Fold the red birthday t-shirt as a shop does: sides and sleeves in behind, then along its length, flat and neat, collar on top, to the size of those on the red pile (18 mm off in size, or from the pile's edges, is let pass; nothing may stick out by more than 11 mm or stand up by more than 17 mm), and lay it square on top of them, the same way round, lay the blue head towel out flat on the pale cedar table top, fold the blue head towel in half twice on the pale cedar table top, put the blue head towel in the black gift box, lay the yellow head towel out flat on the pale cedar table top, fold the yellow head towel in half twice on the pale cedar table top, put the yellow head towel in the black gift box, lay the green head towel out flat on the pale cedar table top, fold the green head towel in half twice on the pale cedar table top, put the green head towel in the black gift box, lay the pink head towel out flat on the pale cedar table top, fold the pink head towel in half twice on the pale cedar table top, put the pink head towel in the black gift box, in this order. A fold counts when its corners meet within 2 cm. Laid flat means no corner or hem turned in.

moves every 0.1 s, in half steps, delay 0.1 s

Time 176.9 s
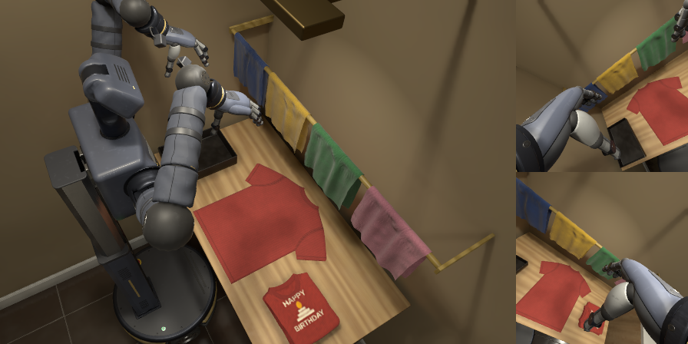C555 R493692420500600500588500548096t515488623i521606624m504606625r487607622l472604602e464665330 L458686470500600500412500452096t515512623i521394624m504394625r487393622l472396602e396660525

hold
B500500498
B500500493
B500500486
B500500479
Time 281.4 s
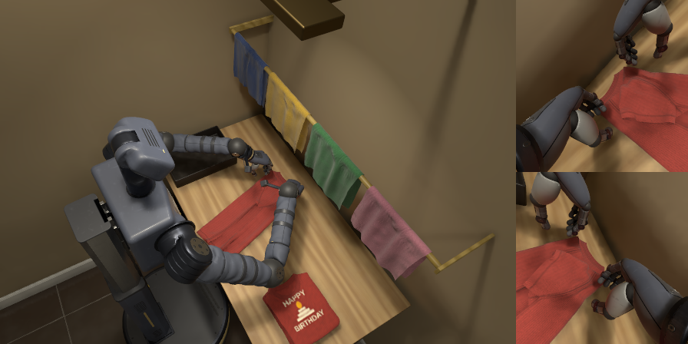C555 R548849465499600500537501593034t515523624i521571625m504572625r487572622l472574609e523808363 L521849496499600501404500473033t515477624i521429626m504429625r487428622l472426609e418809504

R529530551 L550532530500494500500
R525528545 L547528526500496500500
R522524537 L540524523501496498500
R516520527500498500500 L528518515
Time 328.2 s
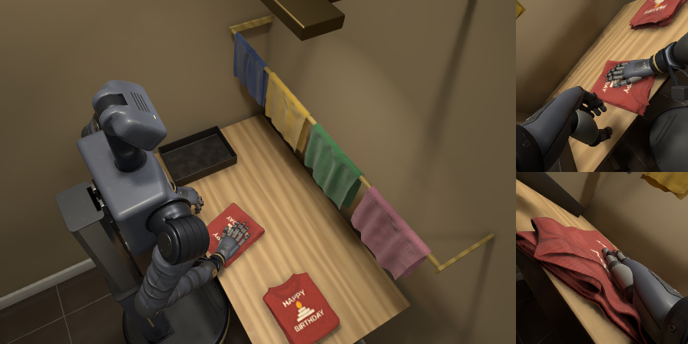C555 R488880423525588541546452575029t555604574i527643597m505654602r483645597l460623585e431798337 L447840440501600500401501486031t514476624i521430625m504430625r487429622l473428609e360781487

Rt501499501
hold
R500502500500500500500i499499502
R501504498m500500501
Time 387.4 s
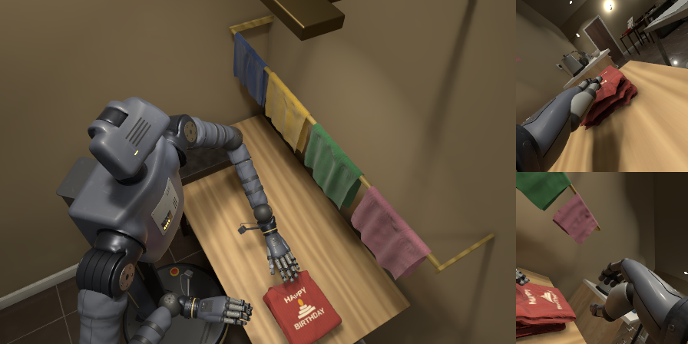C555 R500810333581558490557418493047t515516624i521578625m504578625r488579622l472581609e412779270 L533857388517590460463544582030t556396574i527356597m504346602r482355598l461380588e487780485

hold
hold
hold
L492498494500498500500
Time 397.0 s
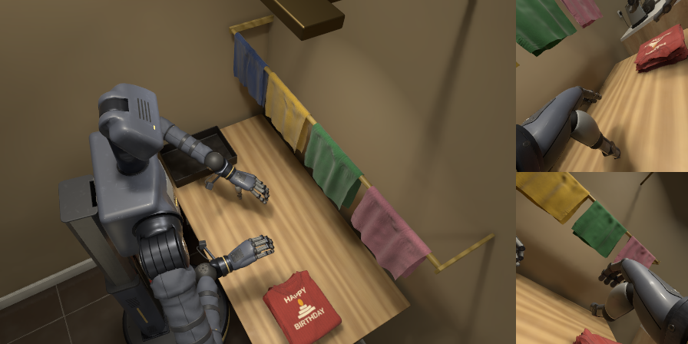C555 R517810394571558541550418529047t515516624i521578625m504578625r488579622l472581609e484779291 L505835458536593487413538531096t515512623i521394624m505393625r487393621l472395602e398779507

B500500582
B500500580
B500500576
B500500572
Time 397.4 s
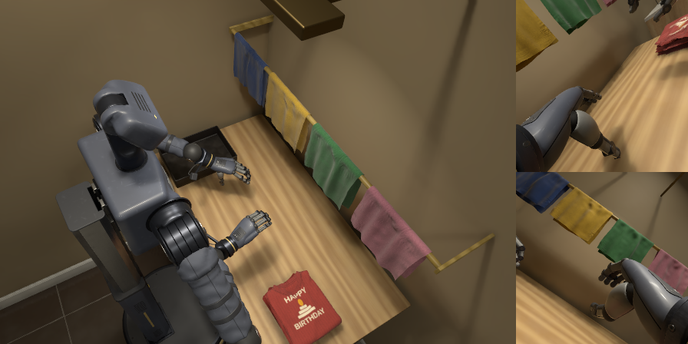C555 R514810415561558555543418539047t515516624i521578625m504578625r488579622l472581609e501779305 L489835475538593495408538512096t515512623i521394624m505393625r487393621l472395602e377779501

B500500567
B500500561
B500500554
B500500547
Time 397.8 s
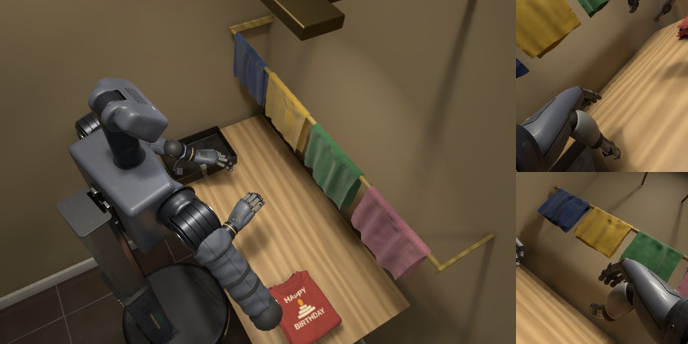C555 R506810435548558566534418547047t515516624i521578625m504578625r488579622l472581609e519779327 L469835488538593503408538492096t515512623i521394624m505393625r487393621l472395602e352779488

R501500498 B500500540
L503500499 B500500532
B500500523
B500500514
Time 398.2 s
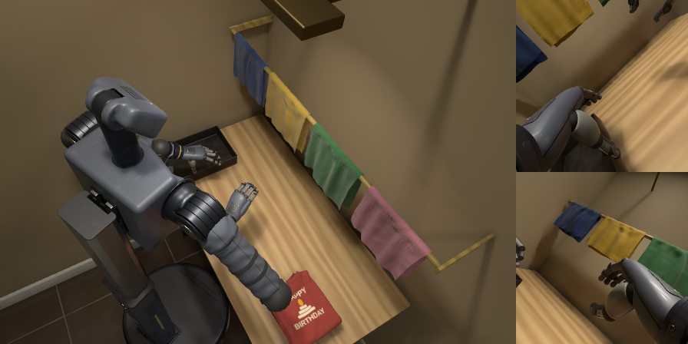C555 R501810443541558571529418550047t515516624i521578625m504578625r488579622l472581609e525779337 L459835492537593507409538483096t515512623i521394624m505393625r487393621l472395602e342779481

R501500498 L501498498499502502500 B501500506
B510500501
L502500501 B525500499
L504504506500500500500 B538500499
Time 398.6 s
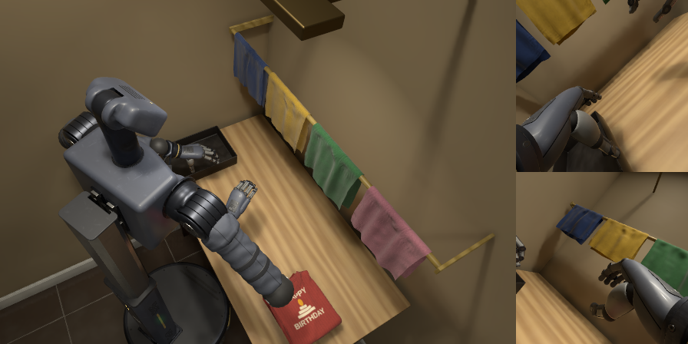C555 R502810445540557572528418550047t515516624i521578625m504578625r488579622l472581609e526779340 L459834494537593507409538483096t515512623i521394624m505393625r487393621l472395602e342778482

R510504511 B543500499
B539500499
B525500499
R492496489501500498500
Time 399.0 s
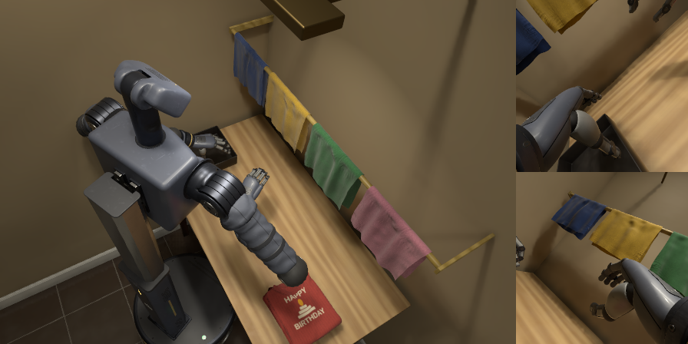C555 R514811461540558571529419551047t515516624i521578625m504578625r488579622l472581609e536779352 L471836510536593506409537483096t515512623i521394624m505393625r487393621l472395602e352779496

hold
hold
hold
hold
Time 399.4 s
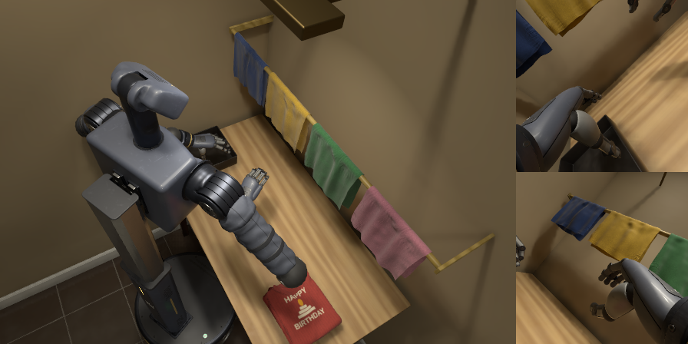C555 R512810459541557571528418550047t515516624i521578625m504578625r488579622l472581609e537779354 L470834508537593507409538483096t515512623i521394624m505393625r487393621l472395602e354778497

hold
hold
hold
hold
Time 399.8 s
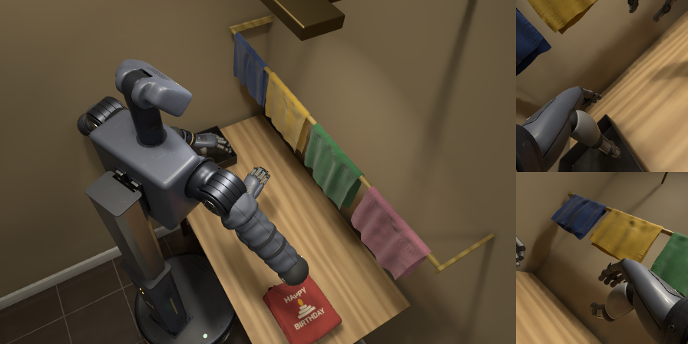C555 R513810460541557571528418550047t515516624i521578625m504578625r488579622l472581609e537779354 L470835509537593507409537483096t515512623i521394624m505393625r487393621l472395602e354779498

hold
hold
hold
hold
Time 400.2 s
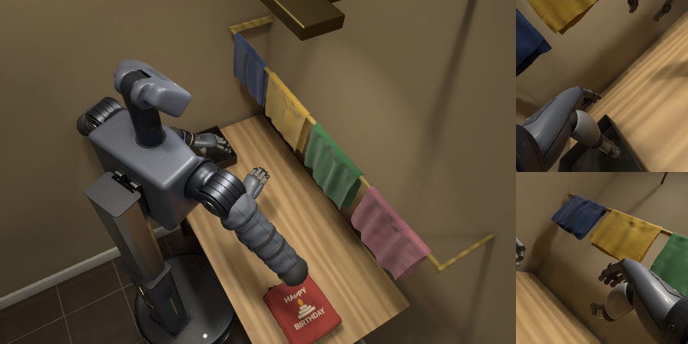C555 R513810460540558571528418550047t515516624i521578625m504578625r488579622l472581609e537779354 L471835509537593507409537483096t515512623i521394624m505393625r487393621l472395602e354779497

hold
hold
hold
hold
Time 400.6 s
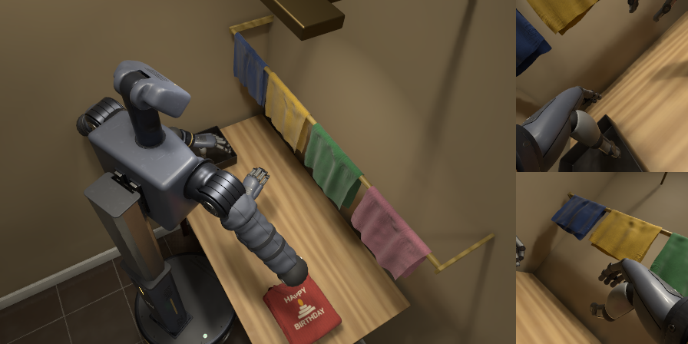C555 R513810460541557571528418550047t515516624i521578625m504578625r488579622l472581609e537779354 L470835509537593507409537483096t515512623i521394624m505393625r487393621l472395602e354779497

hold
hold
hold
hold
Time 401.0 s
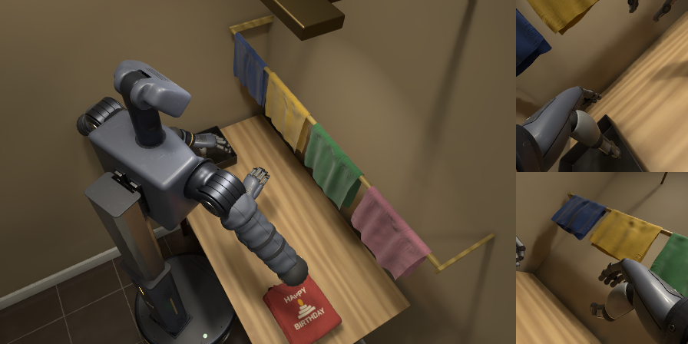C555 R513810460541557571528418550047t515516624i521578625m504578625r488579622l472581609e537779354 L470835509537593507409537483096t515512623i521394624m505393625r487393621l472395602e354779497

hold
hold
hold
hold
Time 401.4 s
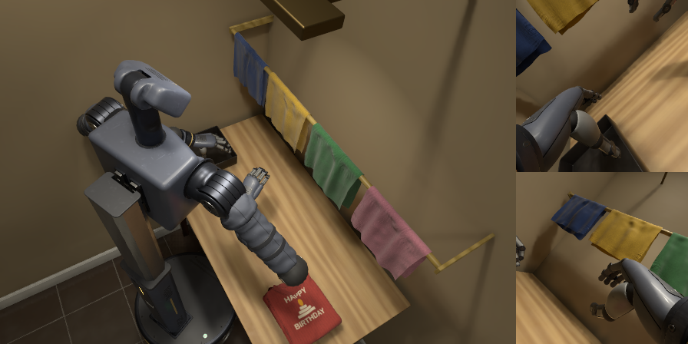C555 R513810460540557571528418550047t515516624i521578625m504578625r488579622l472581609e537779354 L470835509537593507409537483096t515512623i521394624m505393625r487393621l472395602e354779497

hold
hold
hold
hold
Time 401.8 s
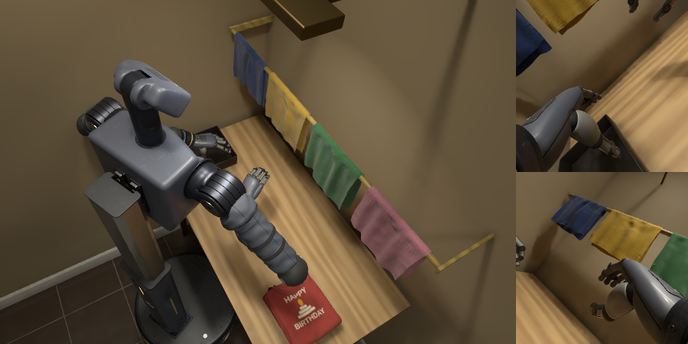C555 R513810460541557571528418550047t515516624i521578625m504578625r488579622l472581609e537779354 L470835509537593507409537483096t515512623i521394624m505393625r487393621l472395602e354779497

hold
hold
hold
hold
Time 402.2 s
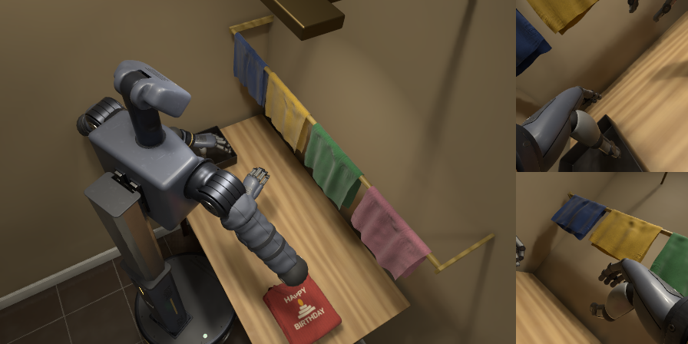C555 R513810460541557571528418550047t515516624i521578625m504578625r488579622l472581609e537779354 L470835509537593507409537483096t515512623i521394624m505393625r487393621l472395602e354779497

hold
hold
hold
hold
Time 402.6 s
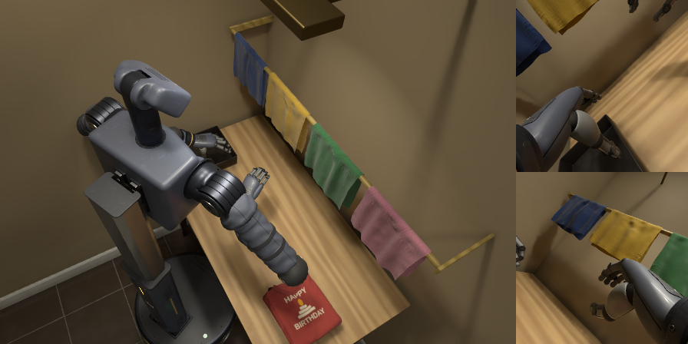C555 R513810460541557571528418550047t515516624i521578625m504578625r488579622l472581609e537779354 L470835509537593507409537483096t515512623i521394624m505393625r487393621l472395602e354779497

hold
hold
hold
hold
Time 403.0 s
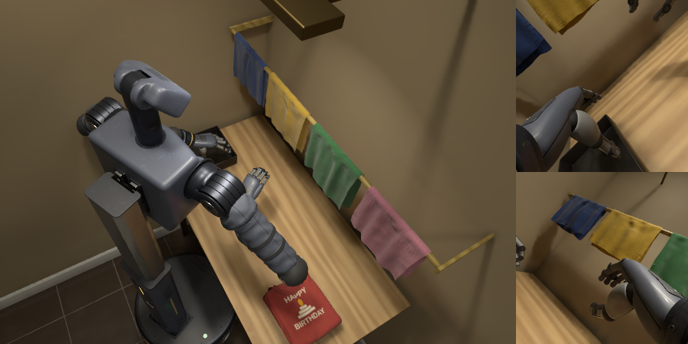C555 R513810460540557571528418550047t515516624i521578625m504578625r488579622l472581609e537779354 L470835509537593507409537483096t515512623i521394624m505393625r487393621l472395602e354779497

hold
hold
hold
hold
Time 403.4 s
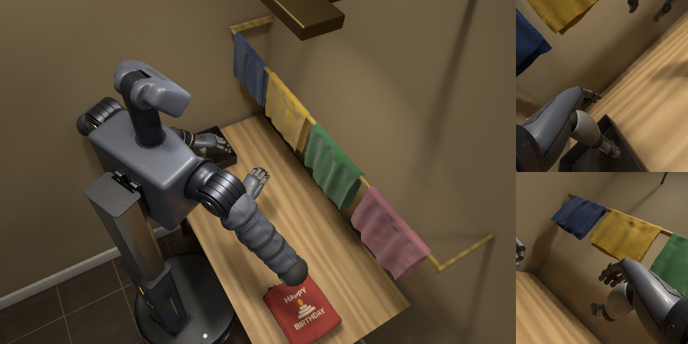C555 R513810460541557571528418550047t515516624i521578625m504578625r488579622l472581609e537779354 L470835509537593507409537483096t515512623i521394624m505393625r487393621l472395602e354779497

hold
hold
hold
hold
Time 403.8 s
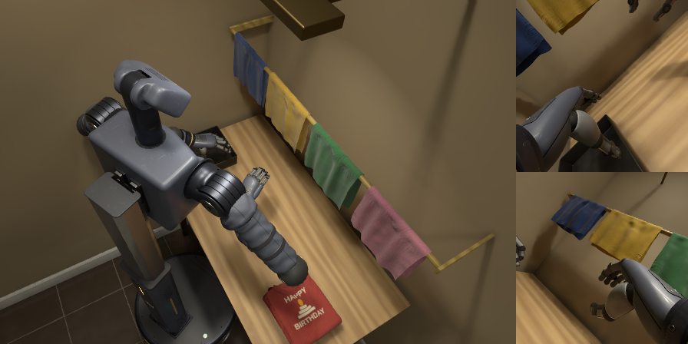C555 R513810460541557571528418550047t515516624i521578625m504578625r488579622l472581609e537779354 L470835509537593507409537483096t515512623i521394624m505393625r487393621l472395602e354779497

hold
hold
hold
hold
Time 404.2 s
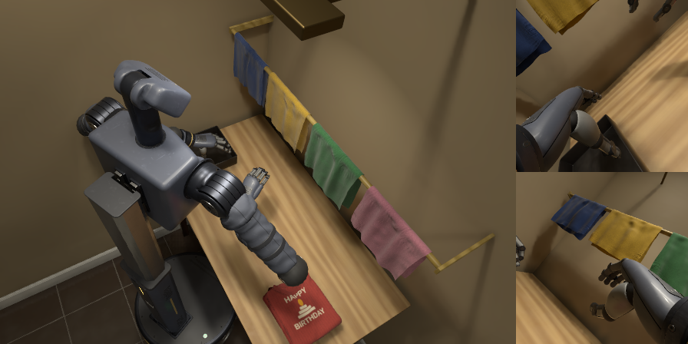C555 R513810460540557571528418550047t515516624i521578625m504578625r488579622l472581609e537779354 L470835509537593507409537483096t515512623i521394624m505393625r487393621l472395602e354779497

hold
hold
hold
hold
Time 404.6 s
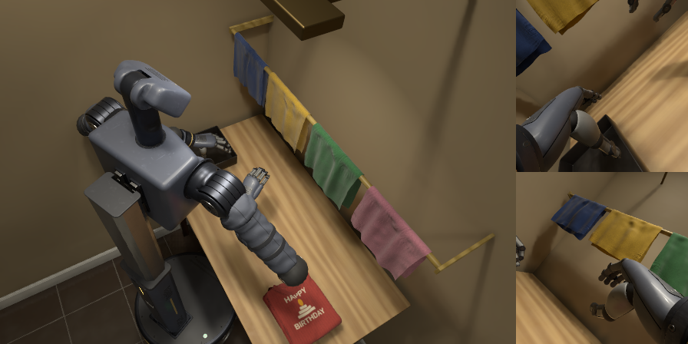C555 R513810460540557571528418550047t515516624i521578625m504578625r488579622l472581609e537779354 L470835509537593507409537483096t515512623i521394624m505393625r487393621l472395602e354779497

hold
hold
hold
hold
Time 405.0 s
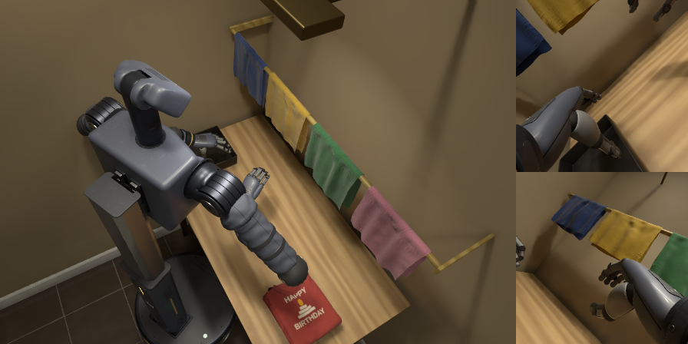C555 R513810460540557571528418550047t515516624i521578625m504578625r488579622l472581609e537779354 L470835509537593507409537483096t515512623i521394624m505393625r487393621l472395602e354779497

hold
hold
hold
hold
